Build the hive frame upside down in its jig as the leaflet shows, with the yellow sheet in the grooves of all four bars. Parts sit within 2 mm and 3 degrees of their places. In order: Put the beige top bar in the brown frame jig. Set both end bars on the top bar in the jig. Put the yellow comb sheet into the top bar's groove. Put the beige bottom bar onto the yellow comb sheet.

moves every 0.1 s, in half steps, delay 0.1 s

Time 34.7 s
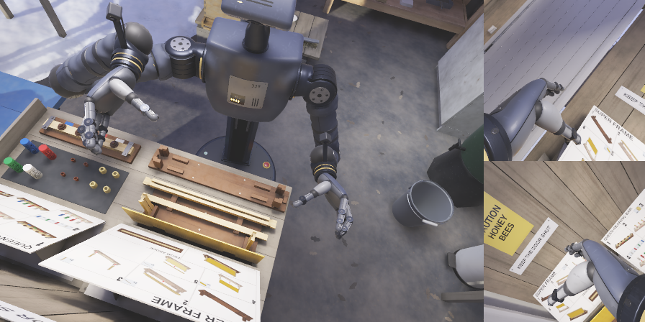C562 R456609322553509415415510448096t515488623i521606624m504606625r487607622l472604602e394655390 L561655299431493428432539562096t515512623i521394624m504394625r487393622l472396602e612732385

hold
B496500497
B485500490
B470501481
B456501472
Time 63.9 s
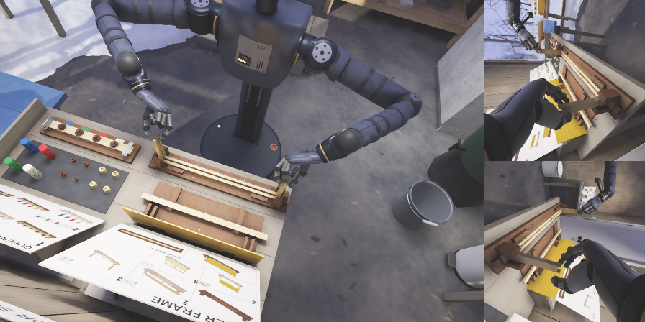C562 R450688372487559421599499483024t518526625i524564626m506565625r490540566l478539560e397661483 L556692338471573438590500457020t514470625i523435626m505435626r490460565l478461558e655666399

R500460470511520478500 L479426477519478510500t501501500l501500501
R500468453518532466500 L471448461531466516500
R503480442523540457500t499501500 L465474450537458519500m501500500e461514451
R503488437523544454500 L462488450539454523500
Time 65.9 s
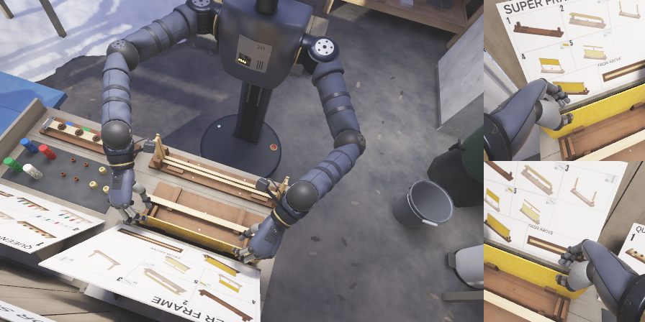C562 R452690309540588476470488405020t515529625i524564626m506565625r490540566l478539560e424659423 L518689288453588504530512595020t515471625i524435626m507435625r490460566l479461559e603675363

hold
hold
R509518495 L491520500
R516534492498500501500 L480538501
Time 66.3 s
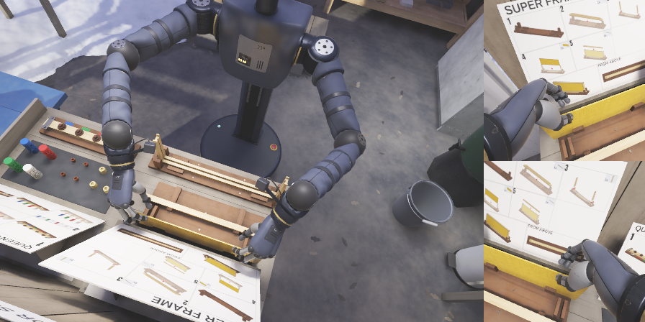C562 R452691309540588476470488405020t515529625i524564626m506565625r490540566l478539560e424659422 L518691288453588503530513595020t515471625i524435626m507435625r490460566l479461559e603676363

R519544488 L476548501
R517538489 L479542499
R512524494 L489526501
L496508502499500498500
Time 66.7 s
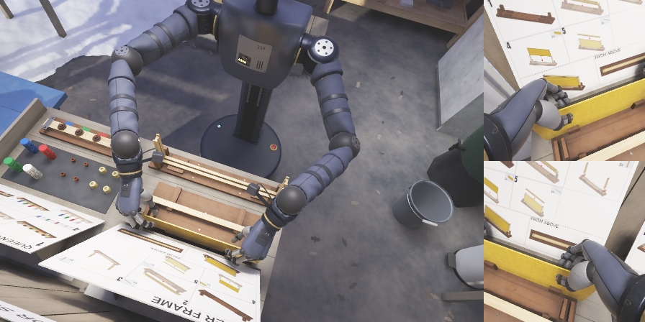C562 R456699307540588476470488405020t515529625i524564626m506565625r490540566l478539560e426663420 L514699288453588503530512595020t515471625i524435626m507435625r490460566l479461559e600680364

hold
hold
hold
hold
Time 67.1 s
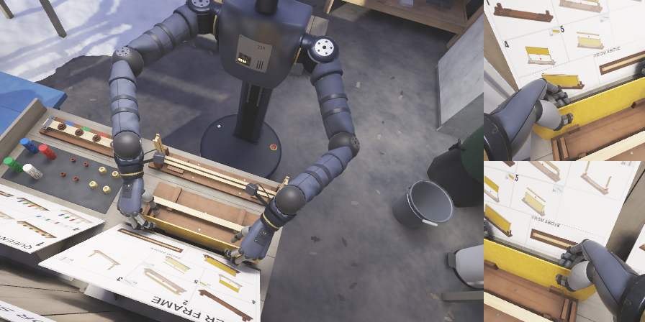C562 R456699307540588476470488406020t515529625i524564626m506565625r490540566l478539560e426663420 L514699288454589503530512595020t515471625i524435626m507435625r490460566l479461559e600680363

Lt501486498i498508498m498509496
Li498510497
Lt502486498i498510497m498509497
Lt501492499i499509497m500508498
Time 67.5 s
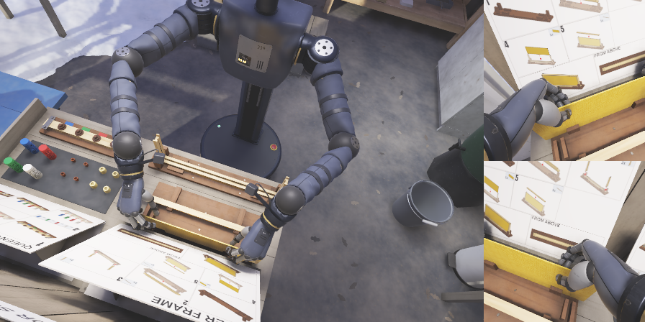C562 R456699307540588476470488406020t515529625i524564626m506565625r490540566l478539560e426663420 L514699288454589503530512595000t516459623i522444624m504444622r490460566l479461559e600680363

Lt502489497i499509496m500507497
Lt502483494i499510496m500508496
Lt502478491i498510496m500509495
Lt502477489m501509494
Lt503476488
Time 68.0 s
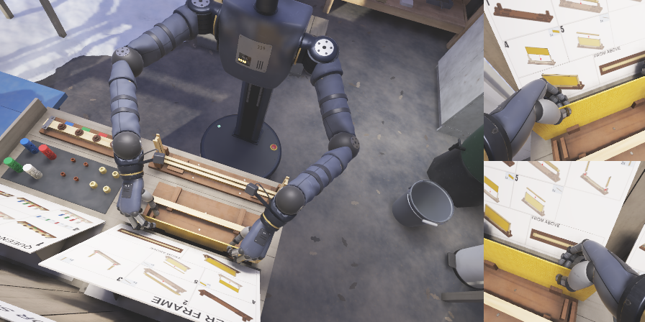C562 R456699307540588476470488406020t515529625i524564626m506565625r490540566l478539560e426663420 L514699288454589503530512594000t516458624i520445624m504446622r490460566l479461559e600680363

Lt503476488i500510496
hold
hold
Rt502515498i497492498m498491497
Ri497490497
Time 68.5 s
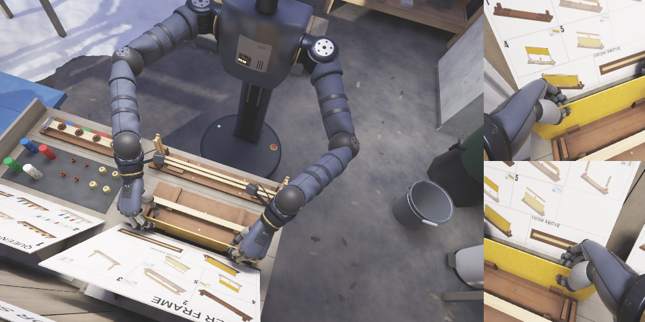C562 R456699307540588476470488406015t515532624i523562625m505563624r490540566l478539560e426663420 L514699288454589503530512594000t516457623i520444624m505445622r490460566l479461559e600680363

Rt502515497i498490497m499491497
Ri499491497m500492497
Rt501510497i499490496m500492496
Rt501515495i499490496m500491496
Rt502520492m501491494
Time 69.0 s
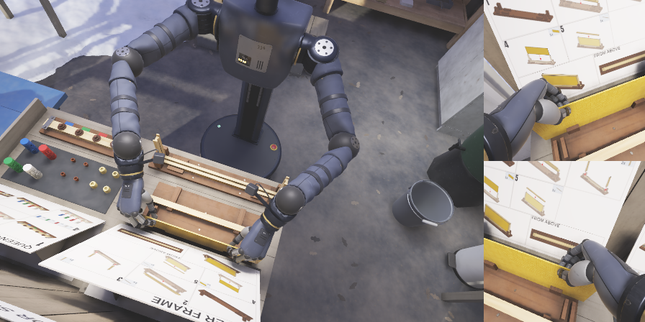C562 R456699307540588476470488406000t516542624i521555623m504554622r490540566l478539560e426663420 L514699288454589503530512594000t516457623i520444624m505445622r490460566l479461559e600680363

Rt502522490i500490495
Rt502524489i500490496
Rt502524488
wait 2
R500476500 L500476500
R501452502 L499452503
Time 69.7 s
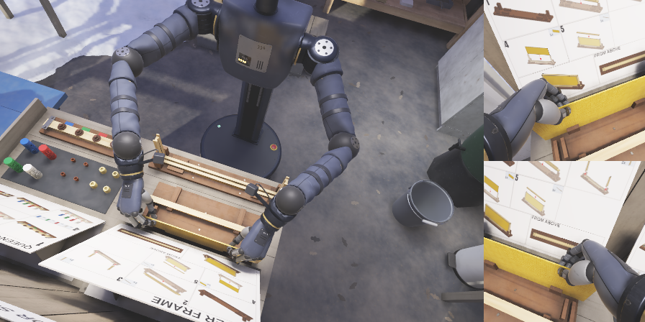C562 R456699307540588476470488405000t517544623i522556624m505556622r490540566l478539560e426663420 L514699288454589503530512595000t516457623i520444624m505445622r490460566l479461559e600679363

R503430510 L502430508
R507422521502500499500 L506422520504500500500
R512406536505500497500e484446517 L512408536506500499500e515452494
R516400553508500498500 L516398553508500498500
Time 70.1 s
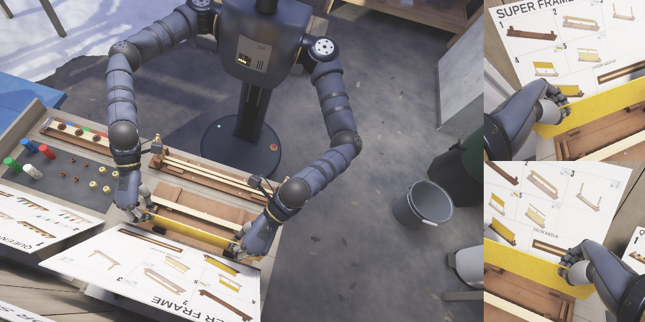C562 R457684309540588476470489405000t517544623i522556624m505556622r490540566l478539560e424654422 L514684291454589505530510595000t516457623i520444624m505445622r490460566l479461559e601672362

R521396566508500498500 L521394566507498496500
R524402576508500498500 L523400574507500496500
R527420587508498498500 L527420587506500499500
R532440601e463462555 L532440601506500499500
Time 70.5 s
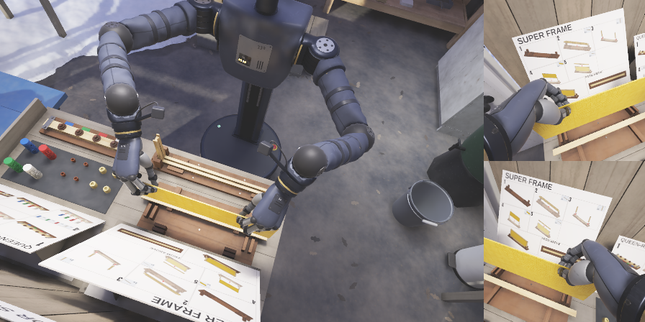C562 R461663324542589481469494405000t517544623i522556624m505556622r490540566l478539560e419644430 L519663305456589509530506595000t516457623i520444624m505445622r490460566l479461559e607663363

R535458610e459470564 L535458610
R536468617502500499500e460480566 L536466617
R536476617e465484563 L536474617
R533482607 L533482607
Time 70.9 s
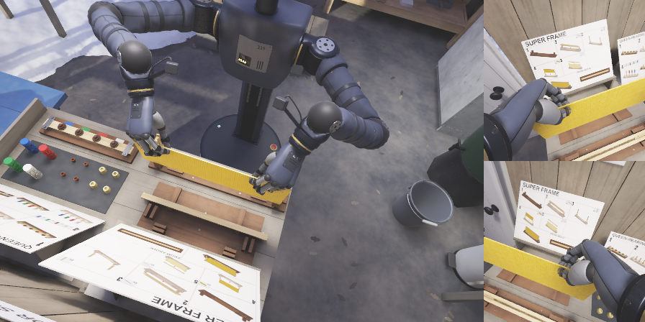C562 R468654347542589482469495405000t517544623i522556624m505556622r490540566l478539560e410639444 L526654329456589510530504595000t516457623i520444624m505445622r490460566l479461559e619661367

R526500581 L526500581
R519514553 L519514553
R508516525 L508514525
hold
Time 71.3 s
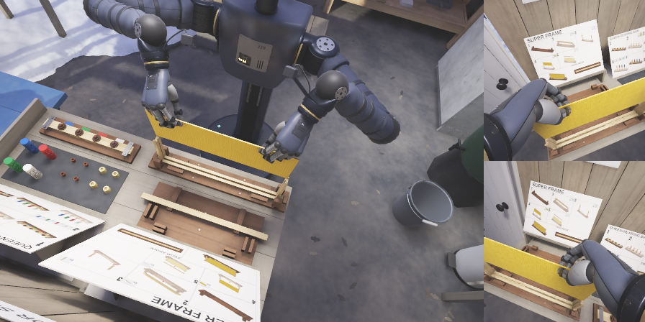C562 R474654363542589482470495405000t517544623i522556624m505556622r490540566l478539560e407639451 L531654344456589510530504595000t516457623i520444624m505445622r490460566l479461559e625662370

L500500500
hold
hold
hold
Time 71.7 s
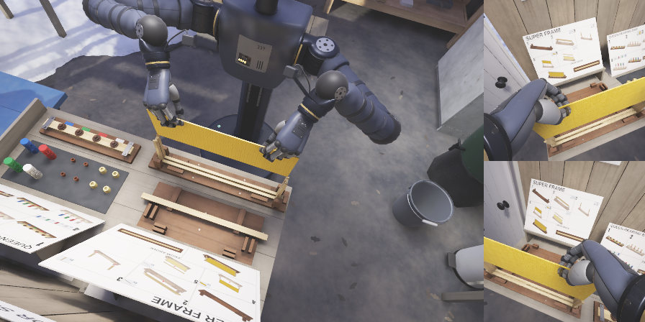C562 R473655363542589483470496405000t517544623i522556624m505556622r490540566l478539560e407639451 L531655344456589511530503595000t516457623i520444624m505445622r490460566l479461559e625662370

R503500505491500505500e501500502 L503502505490500503500e516500510
R505502509483500507500e491502518 L505504509483500507500
R505512509487500505500 L505516509487500505500
R502524504495500503500 L502526504
